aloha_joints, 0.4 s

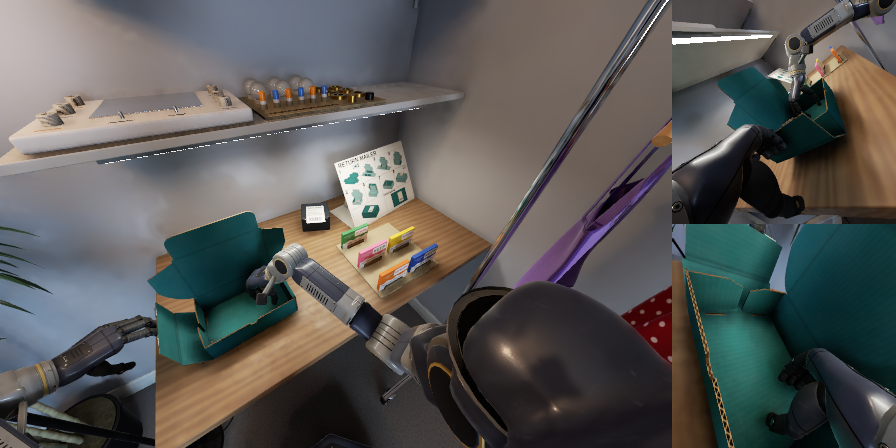R joints 15 32 -38 77 31 -67 -18, 559 -54 18, 0 0 -100, 77 64 0, 47, tips 15 13 125, 21 74 126, 4 77 125, -12 76 121, -27 78 109. L joints 10 32 27 75 50 -105 -89, 527 233 86, 26 -35 -90, -34 84 -43, 69, tips 15 -5 124, 21 -89 125, 4 -89 126, -12 -89 122, -28 -91 108. Torso joints 580. Base. Camera 103 -43 652, 66 -40 -64, -52 -86 0
[0.181, 0.558, 0.479, 1.309, 0.875, -1.826, -1.545, 0.72, 0.015, -0.005, 0.124, 0.021, -0.089, 0.125, 0.004, -0.089, 0.126, -0.012, -0.089, 0.122, -0.028, -0.091, 0.108, 0.258, 0.564, -0.659, 1.346, 0.539, -1.176, -0.314, 0.49, 0.015, 0.013, 0.125, 0.021, 0.074, 0.126, 0.004, 0.077, 0.125, -0.012, 0.076, 0.121, -0.027, 0.078, 0.109, 0.580, 0.000, 0.000, 0.000]

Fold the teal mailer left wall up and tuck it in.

[0.162, 0.628, 0.437, 1.190, 0.929, -1.869, -1.672, 0.72, 0.015, -0.005, 0.124, 0.021, -0.088, 0.125, 0.004, -0.089, 0.126, -0.012, -0.090, 0.121, -0.028, -0.091, 0.108, 0.258, 0.554, -0.665, 1.319, 0.534, -1.167, -0.326, 0.49, 0.014, 0.015, 0.125, 0.021, 0.078, 0.126, 0.004, 0.077, 0.127, -0.012, 0.076, 0.121, -0.027, 0.078, 0.109, 0.579, 0.000, 0.000, 0.000]
